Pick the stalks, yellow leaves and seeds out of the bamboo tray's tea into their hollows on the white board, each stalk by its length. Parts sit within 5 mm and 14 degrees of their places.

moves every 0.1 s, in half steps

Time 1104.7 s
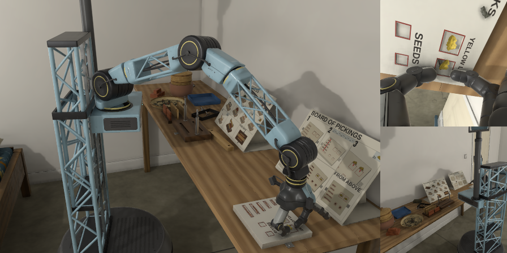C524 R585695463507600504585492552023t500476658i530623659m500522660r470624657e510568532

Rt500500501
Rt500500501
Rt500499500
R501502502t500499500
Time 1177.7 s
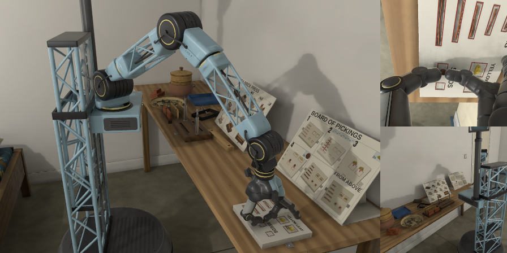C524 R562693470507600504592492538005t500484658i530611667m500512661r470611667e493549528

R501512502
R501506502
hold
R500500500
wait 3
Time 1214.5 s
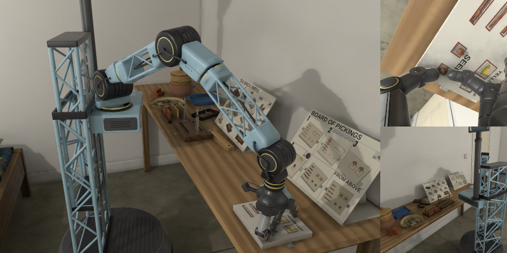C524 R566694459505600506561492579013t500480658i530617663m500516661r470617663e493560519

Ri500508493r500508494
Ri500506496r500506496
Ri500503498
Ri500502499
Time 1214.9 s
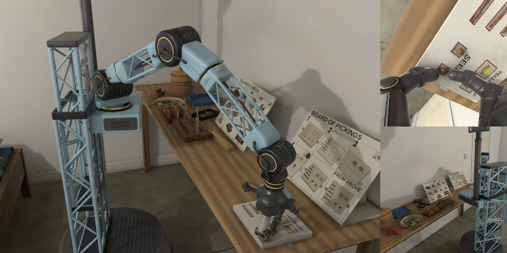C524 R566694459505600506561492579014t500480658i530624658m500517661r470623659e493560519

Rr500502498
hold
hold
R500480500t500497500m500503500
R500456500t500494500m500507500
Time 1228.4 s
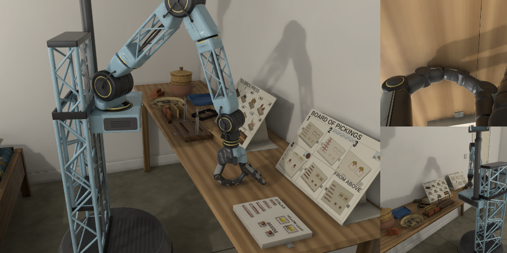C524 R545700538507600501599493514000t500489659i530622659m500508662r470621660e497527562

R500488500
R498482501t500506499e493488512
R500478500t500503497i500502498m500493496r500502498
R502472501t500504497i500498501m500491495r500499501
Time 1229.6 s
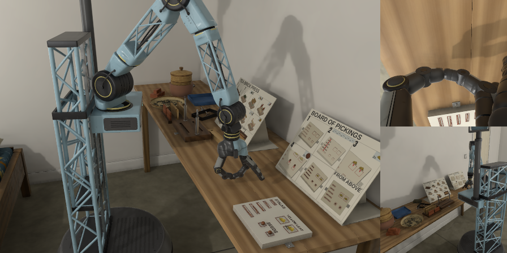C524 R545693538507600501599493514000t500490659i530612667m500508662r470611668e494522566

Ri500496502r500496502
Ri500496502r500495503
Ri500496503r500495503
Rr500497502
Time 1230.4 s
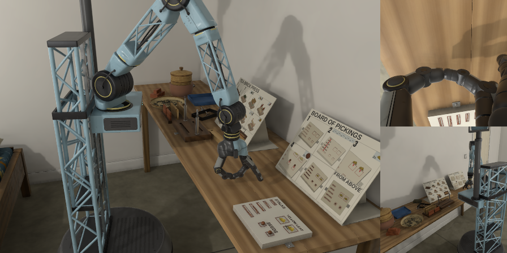C524 R545693538507600501599493514000t500490659i530605671m500508662r470605671e494522566

hold
hold
hold
Ri500500501
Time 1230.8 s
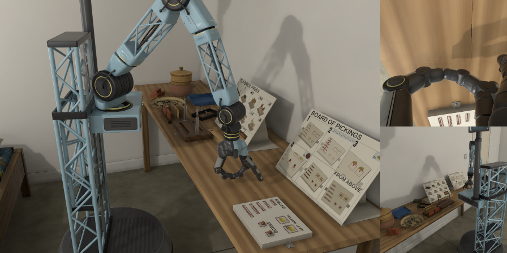C524 R545693538507600501599493514000t500490659i530605670m500508662r470605671e494522566

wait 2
Ri500499500
hold
Rt500502499i500502499m500498497r500502499
Rt500501499i500509494m500499498r500509494
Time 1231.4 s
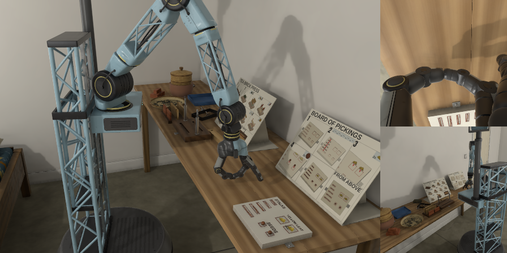C524 R545693538507600501599493514000t500490659i530605671m500508662r470606671e494522566

Ri500512492m500498497r500512492
Rt500503498m500491496r500509494
Ri500501500m500491496r500499500
Ri500494504r500496503
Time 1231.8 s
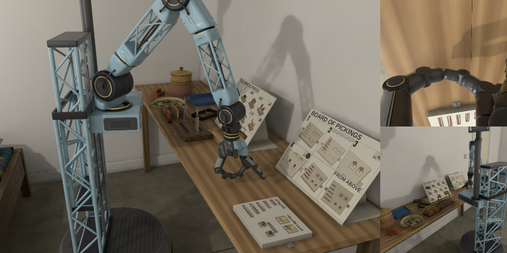C524 R545693538507600501599493514000t500490658i530616664m500508662r470616664e494522566

Rt500504498i500493505m500492496r500494504
Ri500495503r500494504
Ri500495503
Rr500496502
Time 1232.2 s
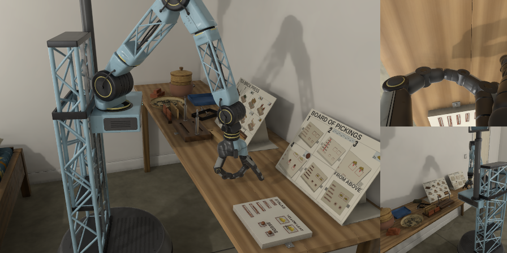C524 R545693538507600501599493514000t500490658i530608669m500508662r470608670e494522566

Ri500497502
Rr500498501
Rt500502499i500501500m500497497r500501500
Ri500506496m500498497r500506496
Ri500509494r500509494
Rt500502498i500507495m500496497
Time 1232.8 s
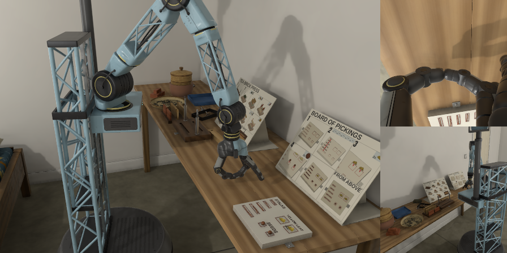C524 R545693538507600501599493514000t500490658i530611667m500509661r470611667e494522566

R498498501i500502498r500502499
R499482502i500498501m500492497r500498501
R498460507t500503499i500495503m500491497r500495503
R494446531500496500500i500495504r500494504
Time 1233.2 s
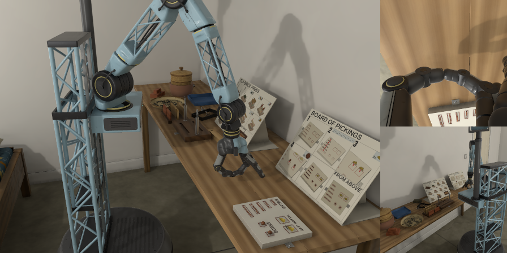C524 R545689539507600501599493514000t500490658i530612667m500508661r470611667e491519567

R489444559500494500500i500495503
R484448592500490500500i500496503r500496503
R482452613500486500500t500504498m500492496
R477458627500484500500i500498501
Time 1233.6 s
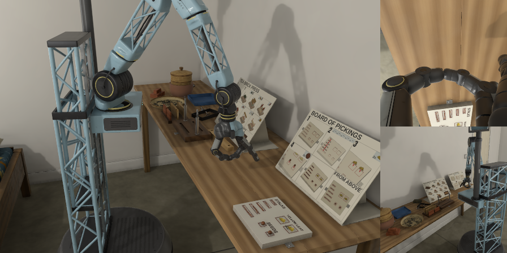C524 R542678556508600501597492521000t500489658i530607670m500507662r470607670e483510579

R476462631500482500500
R472462632501480502500r500499500
R472462632502480501500
R472464632502478499500
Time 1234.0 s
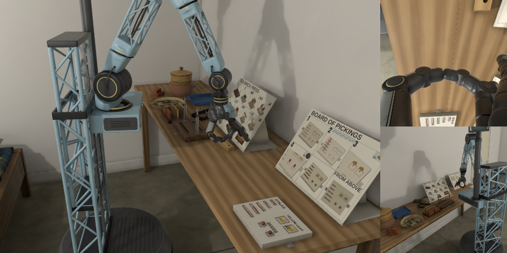C524 R537670583508600502594492534000t500489658i530605671m500507662r470605671e473502594

R470464633502478499500
R468464633502476499500
R468464631502476501500
R468464631502474501500
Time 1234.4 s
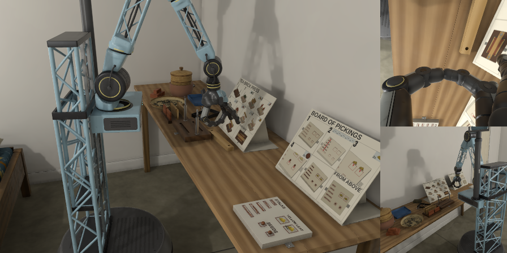C524 R531663610508600504587491549000t500489658i530605671m500507662r470605671e462497605

R468464631502474499500
R466466632502472499500
R466470632502472499500
R467474634502472501500
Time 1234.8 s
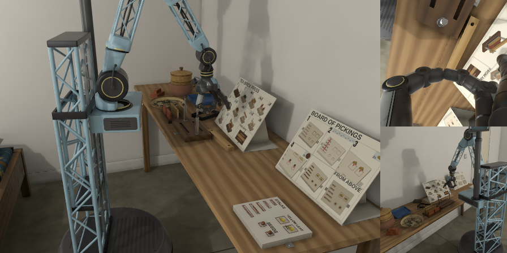C524 R524656638508600505576490565000t500489658i530605671m500507662r470605671e453494612

R465476634502472501500
R460482633502472499500
R458490634504472499500
R458496634504472501500
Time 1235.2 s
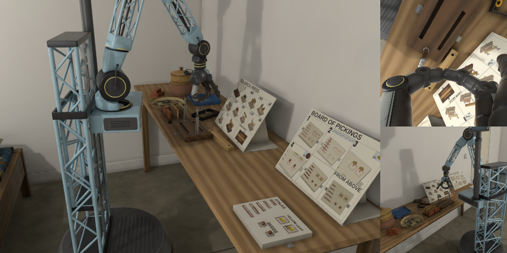C524 R516652665507599507561490579000t500489658i530605671m500507662r470605671e451494618

R458500634504472501500
R456500633502472501500
R454500633502472499500
R453502631504474499500
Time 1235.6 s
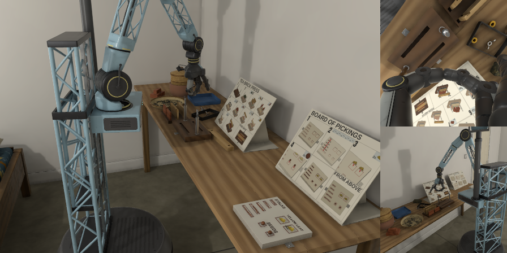C524 R507652693505599509544490589000t500489658i530605671m500507662r470605671e454497628

R451508630504474501500
R451516630504474501500e521526569
R450526628504474499500e521532577
R448536627504476499500e522538581
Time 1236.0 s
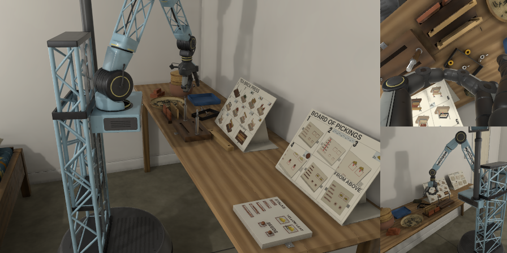C524 R497655720503599511527488596000t500489658i530605671m500507662r470605671e458502642

R449542622502476499500
R450546620502478501500
R448550620504478501500
R448552618504480499500
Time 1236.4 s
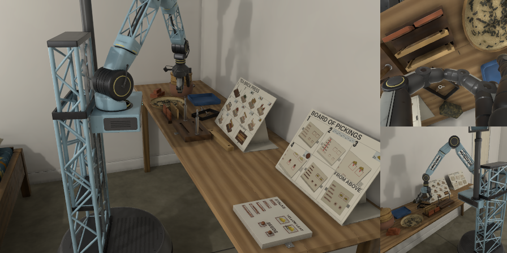C524 R486664745501599512511488599000t500489658i530605671m500507662r470605671e463513660

R448554618504480499500
R450554613504482499500
R456554604504486499500
R461558585504488499500
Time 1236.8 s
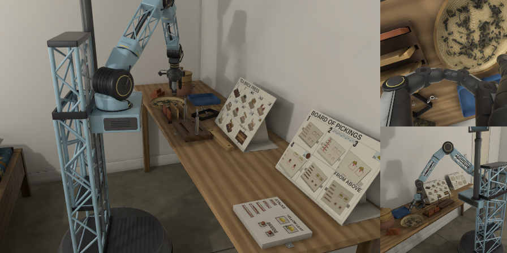C524 R476675769500599513498487599000t500489658i530605671m500507662r470605671e464526679

R469564567502490501500
R484566540502494501500
R495562520
R499550504504498499500
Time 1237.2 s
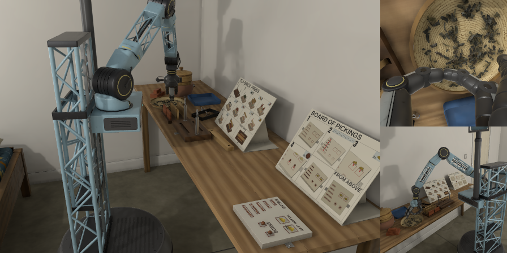C524 R471689779499599513493487599000t500489658i530605671m500507662r470605671e465537690

R500538500
R499522498502500499500
hold
hold
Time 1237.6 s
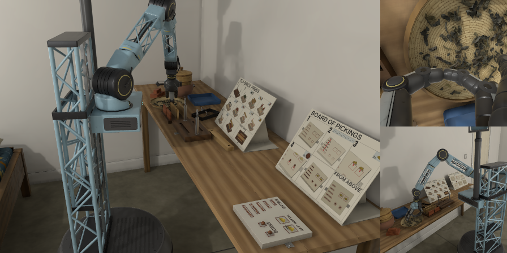C524 R471694779499599514492486599000t500489658i530605671m500507662r470605671e465540692

R502498499
hold
hold
hold
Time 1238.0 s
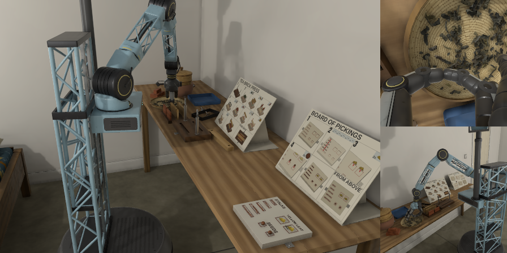C524 R471694779499599514493486599000t500489658i530605671m500507662r470605671e465540692

R502500499
hold
hold
hold
Rt500503499i500501499m500497497r500501499
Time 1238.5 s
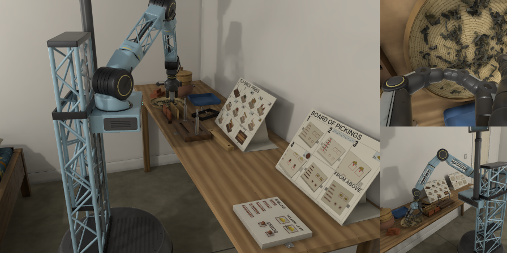C524 R472694779499599514493486599000t500489658i530605671m500507662r470605671e465540692

Rt500502499i500507496m500498497r500507496
Ri500510494m500498497r500510494
Rm500497497
Rt500502498i500502498m500496497r500502498
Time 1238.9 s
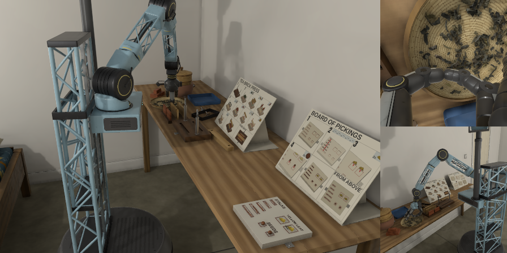C524 R472694779499599514493486599000t500490658i530614666m500509661r470614666e465540692

Ri500498501r500499501
Rt500503499i500496502m500492497r500496503
Rt500503499i500495503r500495504
Ri500495503m500492497r500495503
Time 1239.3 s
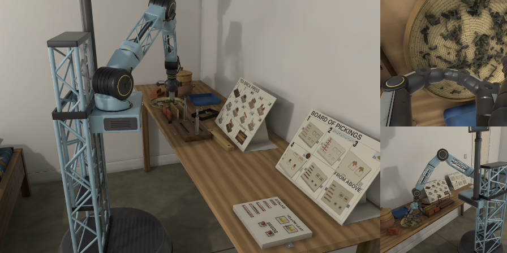C524 R472694779499599514493486599000t500490658i530610667m500508661r470611668e465540692

Rt500502499i500499501m500494497r500498501
Rt500499500i500507496m500500498r500506495
Rt500494500i500514490m500506499r500514490
Rt500492500i500513490m500508499r500513490
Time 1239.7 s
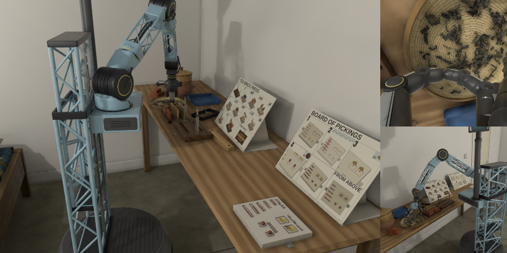C524 R472694779499599514493486599000t500488658i530615664m500510661r470615665e465540692

Ri500509492r500510492
hold
hold
hold
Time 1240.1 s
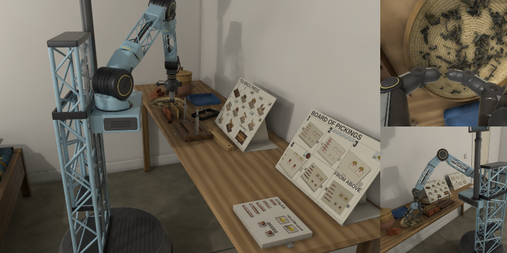C524 R472694779499599514493486599011t500482658i530624657m500516660r470624657e465540692

hold
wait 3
R498498499
hold
hold
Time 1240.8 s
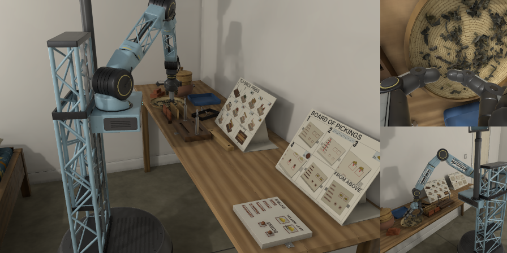C524 R471694779499599514493486599011t500481658i530624657m500516660r470625657e465540692

R500500500
hold
R500498500
R505482496
R515466494
R539466483498500501500
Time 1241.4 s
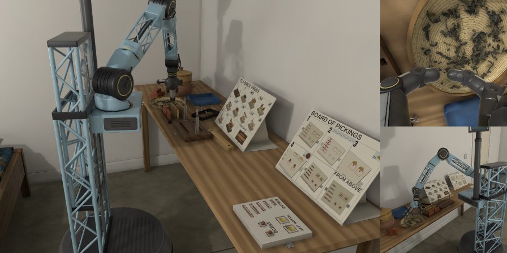C524 R473689778499599514492486599011t500481658i530624657m500516660r470625657e465538690

R561478473496500499500
R577494464
R576500458498500501500
R563508451496500501500
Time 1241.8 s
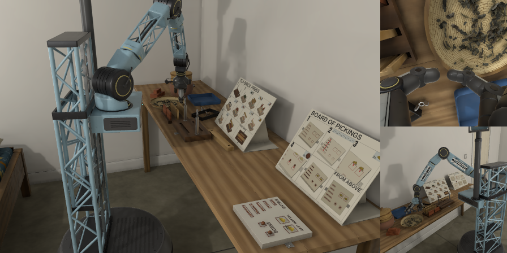C524 R488688771499599512493488599011t500481658i530624656m500516660r470625657e473537684

R544516450
R525518456
R515514465
R507506479
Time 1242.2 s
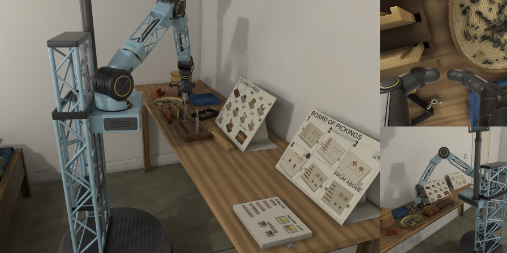C524 R493692762499599511492489599011t500481658i530624656m500516660r470625657e477536681

R502502493
hold
hold
R499512498
R499524498
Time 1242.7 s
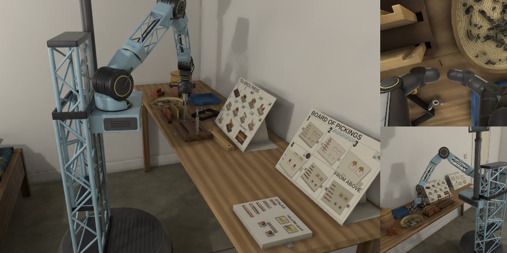C524 R493693762499599511492489599011t500481658i530624656m500516660r470625657e478536681

R499530498
R500528500
R500524500
R500518500
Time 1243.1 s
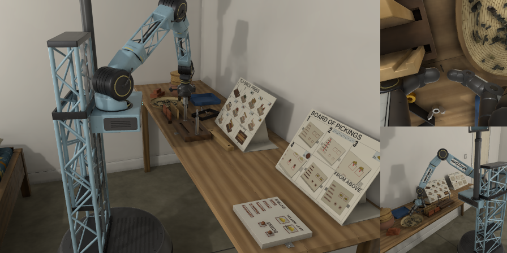C524 R493699762499599510492489599011t500481658i530624656m500516660r470625657e479540683

R498512501
R498510501
hold
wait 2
R499502498t500503500m500498499
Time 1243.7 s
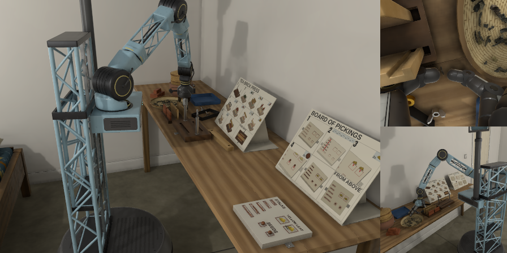C524 R493700762499599511492489599011t500481658i530624656m500516660r470625657e479541684

R498502499t500506500m500494499
Rm500495500
Rm500495500
Rt500503500m500495500
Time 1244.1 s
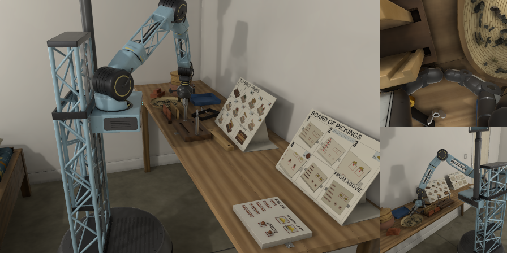C524 R493701762499599511492489599001t500487657i530624656m500511660r470625657e479541684

Rt500503501
Rt500503500m500497500
Rt500500499i500500501m500498499r500499501
R500494500t500501499i500498502m500495498r500494505
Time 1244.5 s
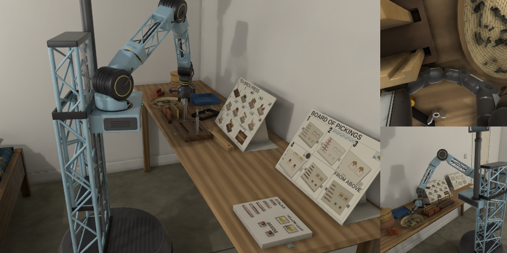C524 R493701762499599511492489599000t500489658i530625656m500509661r470625657e479541684

R500488500i500493506m500495497r500493506
R500480500t500502499i500491508r500492506
R499478498i500496504r500492506
R500470500i500499501r500492506
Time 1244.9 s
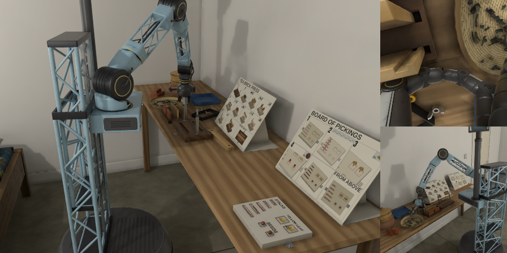C524 R493697762499599511493489599000t500488657i530615665m500507660r470615664e478539683

R502466499r500492505
R502476499i500498501r500493504
Ri500499501r500495503
Ri500499500
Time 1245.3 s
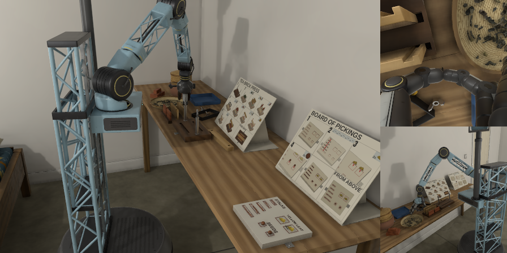C524 R493693762499599511492489599000t500488657i530613666m500507660r470607670e477537681

Ri500498502
R499498498
Ri500496502
Ri500499500
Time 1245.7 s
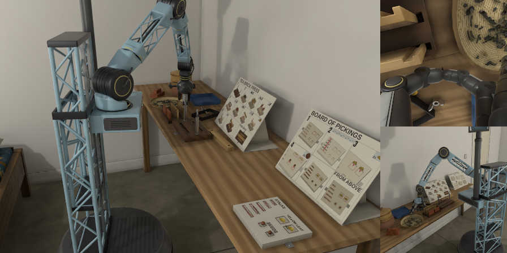C524 R493693762499599511492489599000t500488657i530611668m500507660r470606671e477536681

Ri500499500
Ri500496502
hold
hold
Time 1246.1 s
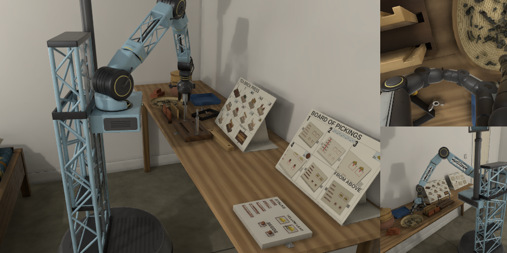C524 R493693762499599511492489599000t500488657i530606670m500507660r470606671e477536681

hold
hold
hold
hold
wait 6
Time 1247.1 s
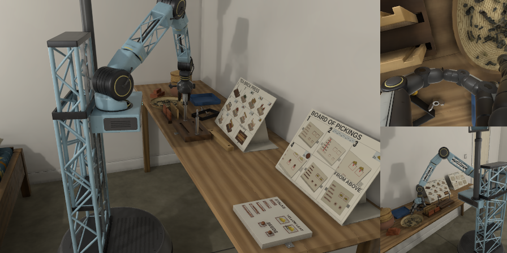C524 R493693762499599511492489599000t500488657i530606670m500507660r470606671e477536681

R497486513
R492472529
R475468551502500499500
R456478564
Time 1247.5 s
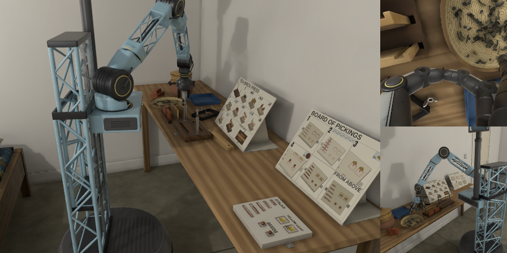C524 R491688767499599511492489599000t500488657i530606671m500507660r470606671e475536682

R435490566502500499500
R424500556504500499500
R428512539
R440522523502500501500
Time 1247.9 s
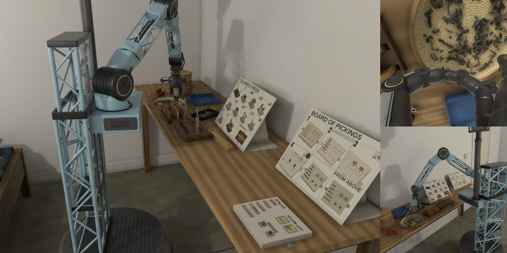C524 R477688779500599513492487599000t500488657i530606671m500507660r470606671e467538689

R466532512502500501500
R487532504
R498520499
hold
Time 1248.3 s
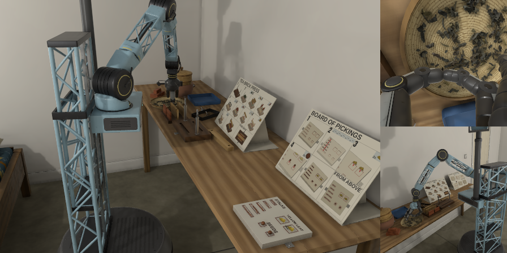C524 R472694781499599514493486599000t500488657i530606671m500507660r470606671e465541693

hold
hold
hold
hold
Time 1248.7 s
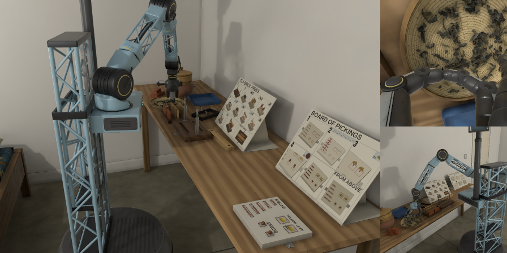C524 R472694781499599514493486599000t500488657i530606671m500507660r470606671e465541693

hold
hold
hold
hold
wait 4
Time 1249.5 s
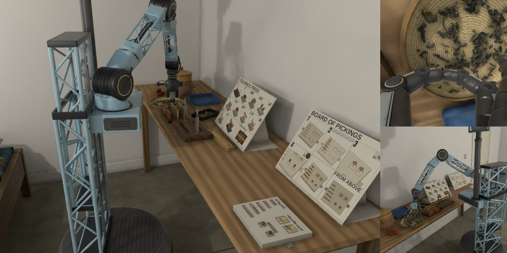C524 R472694780499599514493486599000t500488657i530606671m500507660r470606671e465541693

Rt500500499i500503498m500499499r500503498
Rt500497500i500511493m500504500r500511492
Rt500494500i500515490m500509500r500516489
Rt500494500i500513490m500508500r500513491
